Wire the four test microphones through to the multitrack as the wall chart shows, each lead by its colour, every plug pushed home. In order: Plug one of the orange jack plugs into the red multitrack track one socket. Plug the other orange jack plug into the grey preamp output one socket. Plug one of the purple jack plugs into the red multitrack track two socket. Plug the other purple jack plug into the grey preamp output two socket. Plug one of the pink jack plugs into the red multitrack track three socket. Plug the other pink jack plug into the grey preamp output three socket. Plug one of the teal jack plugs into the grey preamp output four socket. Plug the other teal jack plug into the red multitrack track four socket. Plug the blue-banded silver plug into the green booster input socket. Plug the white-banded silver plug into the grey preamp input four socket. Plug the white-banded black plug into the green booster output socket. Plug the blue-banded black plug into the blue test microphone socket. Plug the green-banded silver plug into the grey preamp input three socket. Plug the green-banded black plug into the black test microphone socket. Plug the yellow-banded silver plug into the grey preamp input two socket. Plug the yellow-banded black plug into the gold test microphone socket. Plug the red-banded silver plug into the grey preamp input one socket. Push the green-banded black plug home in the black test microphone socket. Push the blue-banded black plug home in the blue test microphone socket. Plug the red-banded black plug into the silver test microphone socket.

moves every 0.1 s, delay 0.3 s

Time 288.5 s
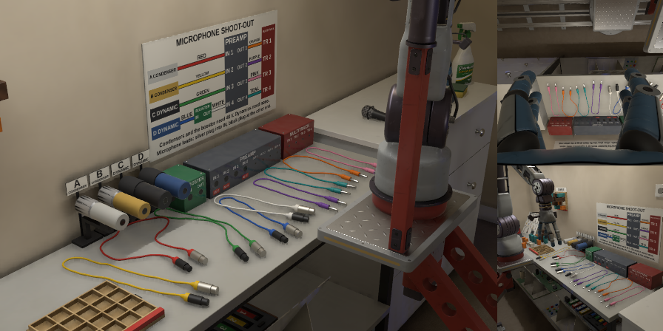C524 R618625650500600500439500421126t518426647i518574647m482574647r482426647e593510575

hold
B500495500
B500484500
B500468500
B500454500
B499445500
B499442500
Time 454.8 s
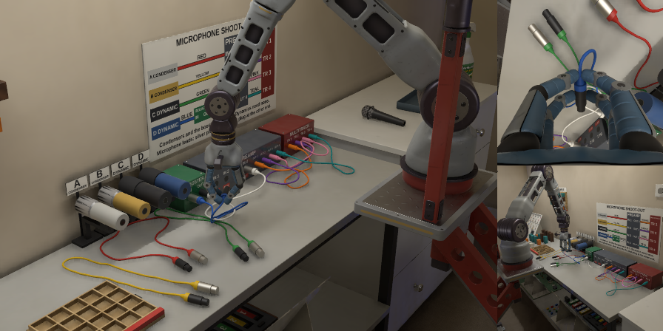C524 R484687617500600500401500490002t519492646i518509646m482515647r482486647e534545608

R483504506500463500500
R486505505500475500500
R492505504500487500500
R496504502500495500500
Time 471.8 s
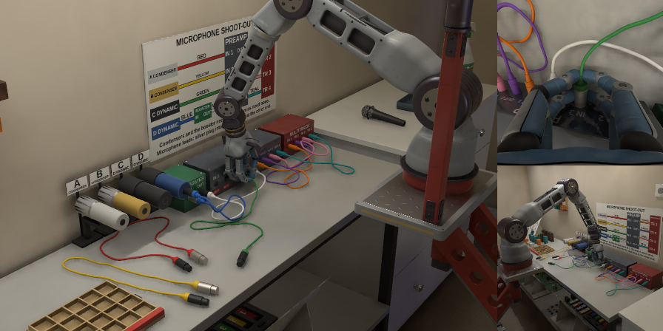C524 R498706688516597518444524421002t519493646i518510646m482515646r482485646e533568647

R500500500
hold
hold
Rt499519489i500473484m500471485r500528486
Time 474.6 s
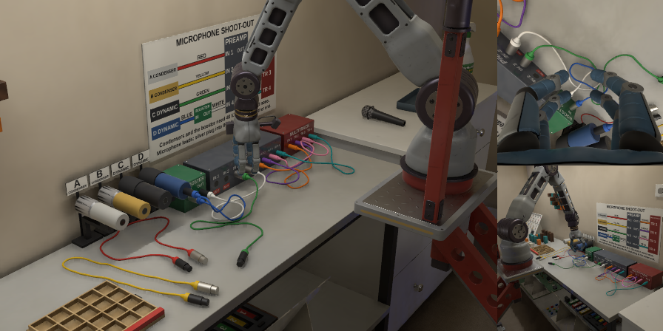C524 R499680645498599514526514404031t518477647i518523646m482523647r482477647e545537619

R498502438495462496500
R497507442496465497500
R498513450497469497500
R498520463498477497500
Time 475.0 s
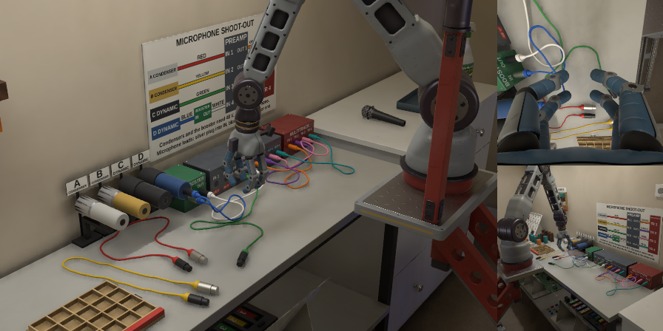C524 R499680615496600505578506438031t518477647i518523646m482523647r482477647e544535603

R499525477498486498500
R500527489499493499500
R500526496
R500521499
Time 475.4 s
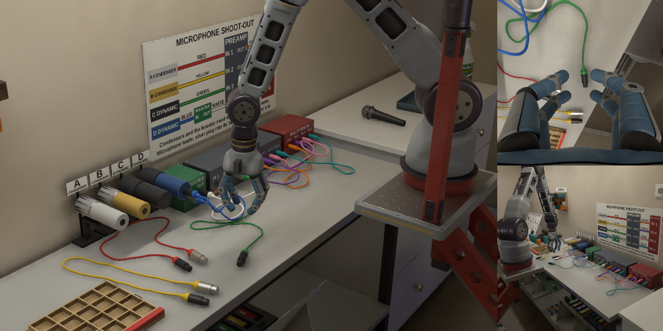C524 R498686596500600501596501473031t518477647i518523646m482523647r482477647e538540594

R500516500
R500509500
hold
R500501501
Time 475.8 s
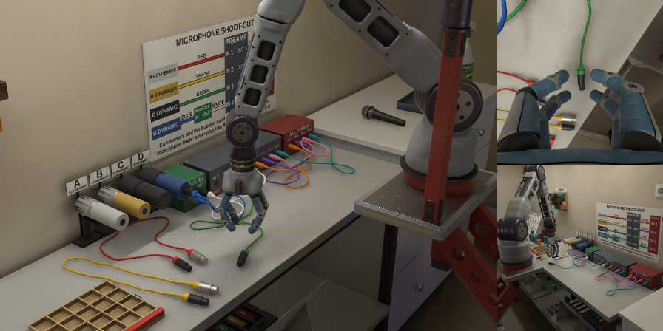C524 R498696594500600501597500477031t518477647i518523646m482523647r482477647e533545594

hold
hold
R500507498
R501515496500499500500t500506499i500491498m500491498r500509498
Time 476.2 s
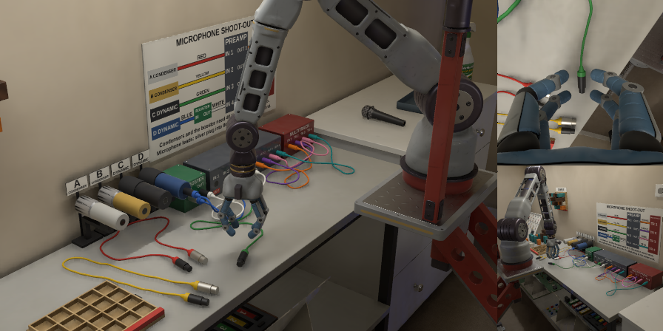C524 R498698594500600500597500476031t518477647i518523646m482523647r482477647e531547594

R501524495t500501500i500499500m500498500r500501500
R502528496t500504499i500495499m500494499r500505499
R501527497t500499501i500502501m500502501r500498501
R500522498
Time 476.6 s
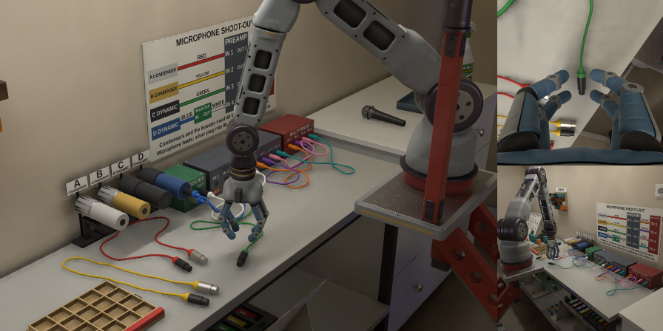C524 R498701593500600500597500477028t518478646i518521646m482522646r482479646e529549593

R500515499
R500509500
Rr500499500
hold
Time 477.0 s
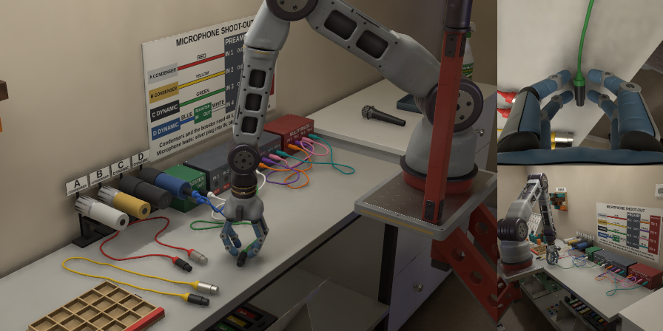C524 R498713592500600500597500477025t518479647i518520646m482520647r482480646e522559592

hold
Rt500503500i500499500m500498500r500502500
Rt500506500i500495500m500495500r500505500
Rt500506500m500495500
Rt500506500i500495500m500495500r500505500
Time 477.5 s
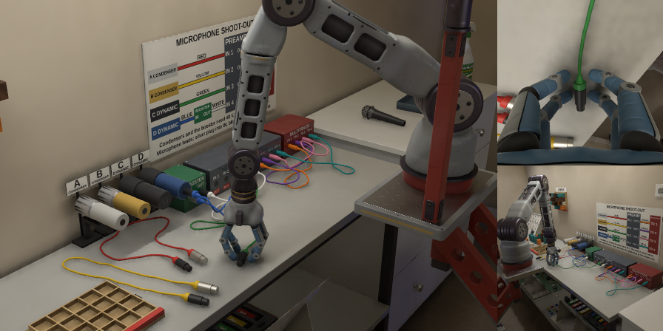C524 R498714592500600500597500477025t518479647i518520646m482520647r482479647e522560592

Rt500506500i500495500m500495500r500505500
Rt500506500i500495500m500499500r500501500
Rt500506499i500495500r500500499
Rt500506499i500495500r500500499
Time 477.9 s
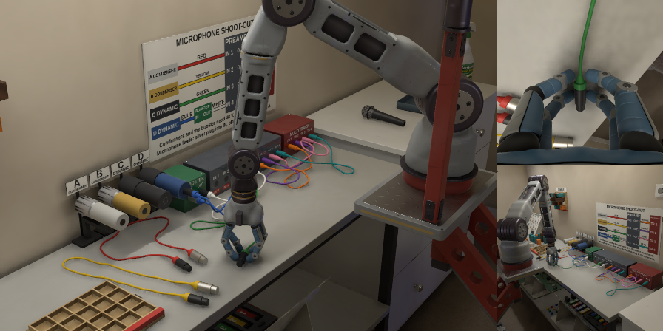C524 R498714592500600500597500477013t518486647i518515647m482516647r482483647e522560592

Rt500504498i500495498m500492497r500507498
Rt500512494i500482492m500480492r500520493
Rt500520488i500471483m500469484r500530485
Rt500523487i500468481m500466481r500533482
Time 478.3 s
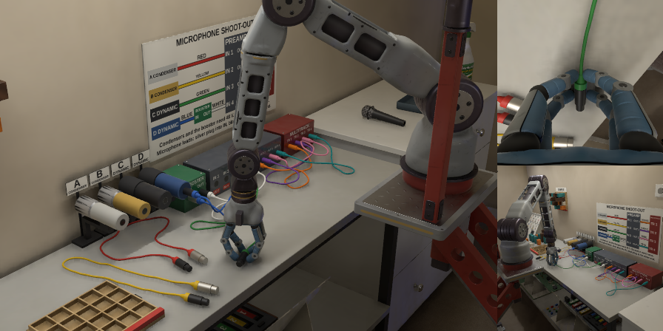C524 R498714592500600500597500477005t518491647i518512647m482516647r482484647e522560592

hold
Ri500469482
hold
hold
R500494500
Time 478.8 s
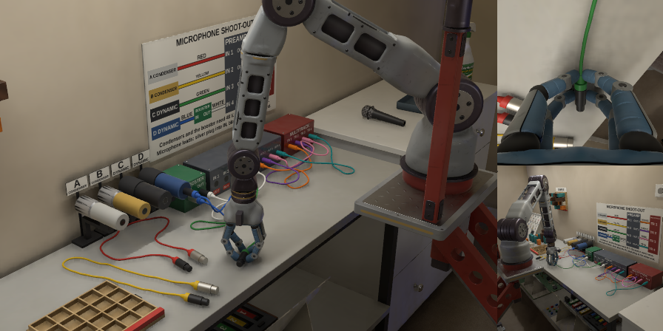C524 R498714592500600500597500477002t518493646i518510646m482515647r482486646e522560592

R500486500
R499475500
R497467501499503500500
R493460503500511500500
R488457505500520500500
R482457507500530500500
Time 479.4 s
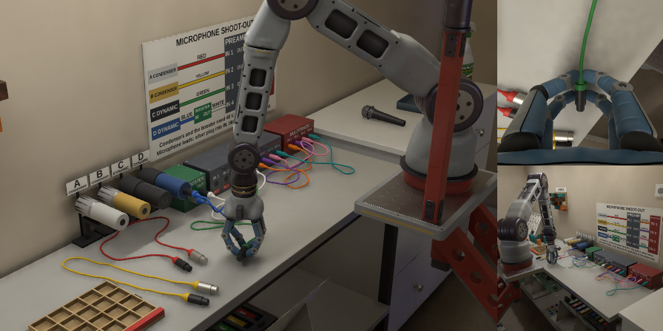C524 R498709592500600500597500477002t518493646i518510646m482515647r482486646e525555592

R477460509500538500500
R473467510500544500500
R471475511500548500500
R470487512500551500500
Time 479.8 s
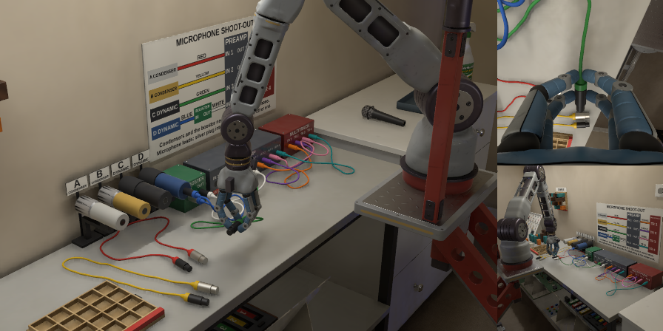C524 R492689594500600500584500446002t518493646i518510646m482515647r482486646e536541595

R469495512500553499500
R470500511500552499500
R471500511500549500500
R474501510501544501500
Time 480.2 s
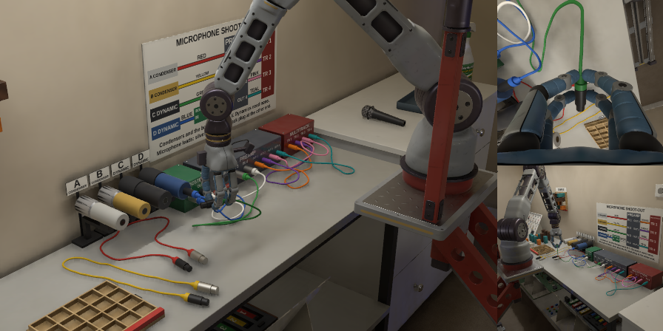C524 R482680598499600500538500408002t518493646i518510646m482515647r482486646e537541597

R477504509501539500500
R480509508500530500500
R484514508500522500500
R489517506500512501500
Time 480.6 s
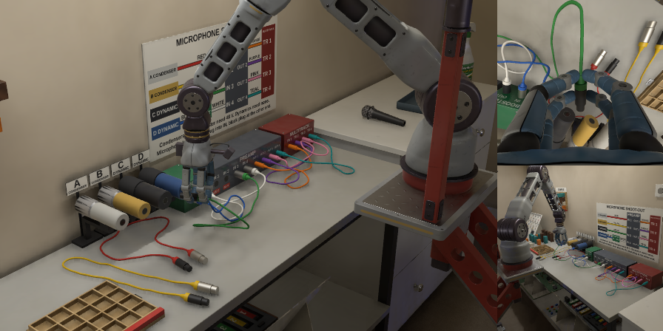C524 R470680603500600500469500405002t518493646i518510646m482515647r482486646e532546599

R493517504500505501500
R496514503
R498510502
R499505501
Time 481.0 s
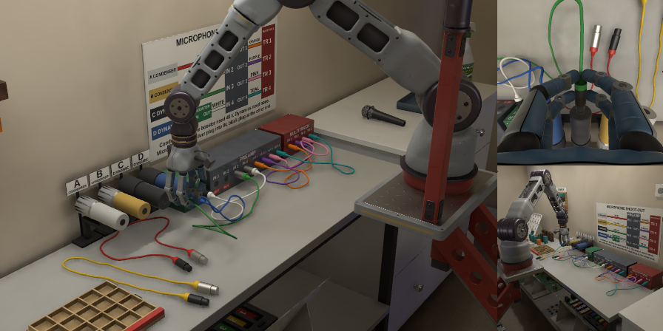C524 R463685606500600500439500421002t518493646i518510646m482515647r482486646e527553601

hold
R500500500
hold
hold
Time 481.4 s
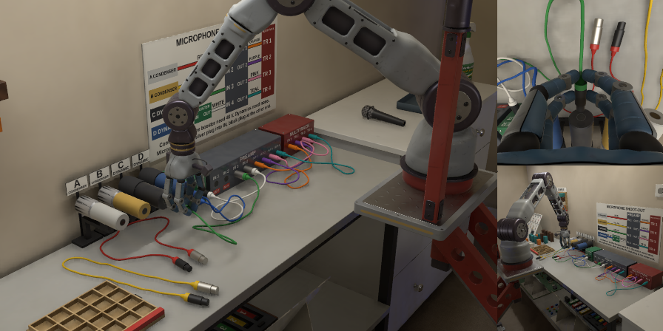C524 R462690607500600500438500421002t518493646i518510646m482515647r482486646e524557602

R498500502500499500500
R496500503500498500500
R494500505500498499500
R493500506500498499500
R492500507
R492500507
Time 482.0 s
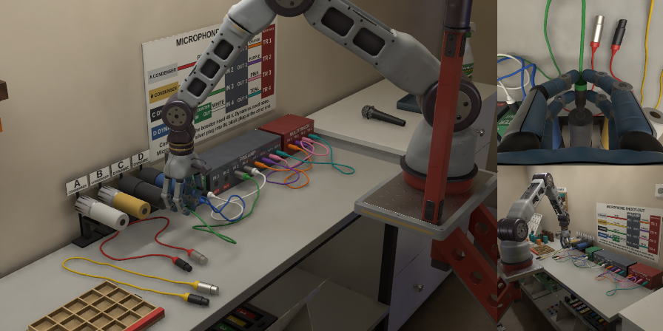C524 R461690608500600500440500420002t518493646i518510646m482515647r482486646e524557602

R493499505
R495500503
hold
hold
